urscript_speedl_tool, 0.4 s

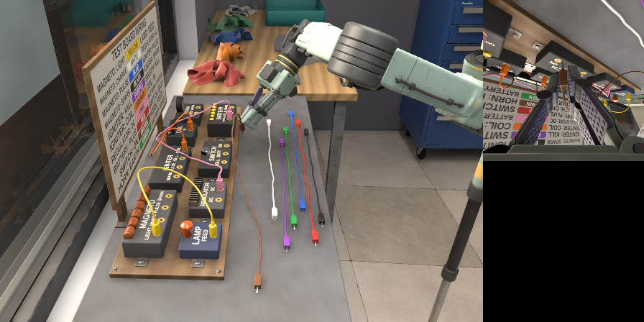R 9 482 991, -61 72 -34, 57 10 -82, 11. Base. Camera 594, -1 52 85, 100 2 0

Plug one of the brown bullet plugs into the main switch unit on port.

speedl(in_tool([-0.033, -0.032, 0.071, 0.07, -0.47, 0.38]), a=5)
rq_move(255)
set_base([0.000, 0.000, 0.000])
